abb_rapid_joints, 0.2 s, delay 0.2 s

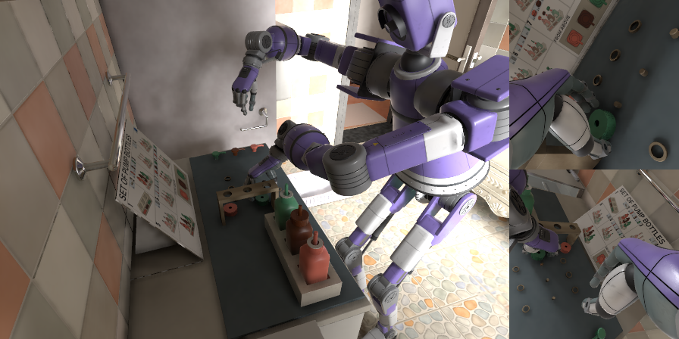R joints 133 99 -93 120 102 -67 -12, 394 -361 1065, 0 0 -100, 84 54 0, 10, tips 15 29 124, 15 65 125, 6 43 74, -10 40 65. L joints 97 -10 -101 87 33 -93 78, 443 -159 854, 9 30 -95, -95 30 0, 55, tips 16 -12 124, 23 -82 126, 6 -82 125, -10 -41 66. Torso joints 434. Base. Camera 744 548 1497, -30 -76 -57, -92 40 -5
T_ROB_R: MoveAbsJ [132.6,99.2,-92.6,120.1,102.1,-67.5,-12.1], vmax, fine, tool0;
T_ROB_R: g_MoveTo 9.9;
T_ROB_R: Set_thumb [14.9,29.1,124.2];
T_ROB_R: Set_index [15.3,64.9,125.1];
T_ROB_R: Set_middle [6.2,43.2,74.2];
T_ROB_R: Set_ring [-9.8,40.5,65.5];
T_ROB_L: MoveAbsJ [97.2,-9.7,-101.4,86.7,33.2,-92.7,78.4], vmax, fine, tool0;
T_ROB_L: g_MoveTo 55.1;
T_ROB_L: Set_thumb [15.5,-11.6,124.5];
T_ROB_L: Set_index [23.2,-81.7,125.8];
T_ROB_L: Set_middle [6.2,-81.7,125.1];
T_ROB_L: Set_ring [-9.7,-40.6,65.6];
Set_torso [434.1];
Set_base [0.0,0.0,0.0];

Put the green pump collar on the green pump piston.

T_ROB_R: MoveAbsJ [132.7,99.1,-92.6,120.1,102.1,-67.5,-12.0], vmax, fine, tool0;
T_ROB_R: g_MoveTo 10.0;
T_ROB_R: Set_thumb [15.0,29.2,124.2];
T_ROB_R: Set_index [15.2,64.6,125.0];
T_ROB_R: Set_middle [6.5,43.4,73.8];
T_ROB_R: Set_ring [-9.8,40.7,65.8];
T_ROB_L: MoveAbsJ [95.9,-9.3,-101.1,86.4,31.7,-92.6,77.7], vmax, fine, tool0;
T_ROB_L: g_MoveTo 50.9;
T_ROB_L: Set_thumb [14.5,-14.6,124.5];
T_ROB_L: Set_index [23.2,-78.7,125.8];
T_ROB_L: Set_middle [6.2,-78.7,125.1];
T_ROB_L: Set_ring [-9.8,-40.9,65.3];
Set_base [-0.2,-0.1,0.0];
